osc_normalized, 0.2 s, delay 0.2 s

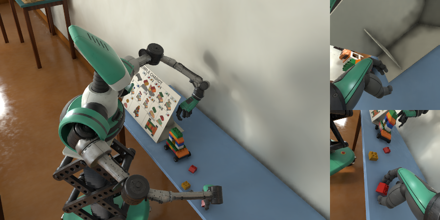R 559 -142 15, -1 -1 -100, -14 99 -1, 41, tips 15 19 124, 24 75 125, 6 74 125, -10 40 66, -22 39 60. L 378 365 83, -1 1 -100, 77 64 0, 41, tips 15 -19 124, 24 -75 125, 6 -75 125, -10 -40 66, -21 -39 60. Base. Camera 518 -1072 1285, -14 77 -63, 98 20 3

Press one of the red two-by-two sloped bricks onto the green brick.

[0.000, 0.000, 0.000, 0.000, 0.000, 0.000, 0.35, 0.000, 0.013, 0.000, 0.000, -0.011, 0.000, 0.000, -0.021, -0.001, 0.000, 0.000, 0.000, 0.000, 0.000, 0.000, 0.000, 0.000, 0.000, 0.000, 0.000, 0.000, 0.15, 0.000, 0.000, 0.000, 0.000, 0.000, 0.000, 0.000, 0.000, 0.000, 0.000, 0.000, 0.000, 0.000, 0.000, 0.000, 0.000, 0.000, 0.000]
